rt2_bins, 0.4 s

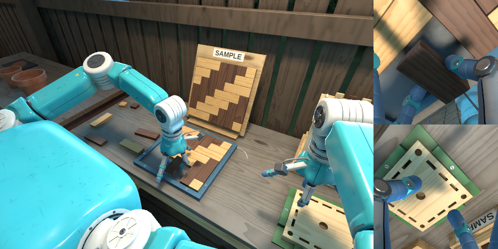R 391 -468 150, 0 1 -100, 100 8 0, 43, tips 0 -28 123, 93 0 112, 0 28 123, -94 0 110. L 348 -102 52, 0 0 -100, 5 -100 0, 31, tips 0 22 124, 85 0 118, 0 -23 124, -87 0 116. Base. Camera -3 -446 588, 62 50 -60, 61 -79 -4

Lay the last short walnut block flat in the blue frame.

0 128 128 128 128 128 128 169 128 128 128 128 128 128 128 128 128 128 128 128 131 128 114 129 126 128 222 128 128 128 128 128 128 128 128 128 128 128 128 128 128 128
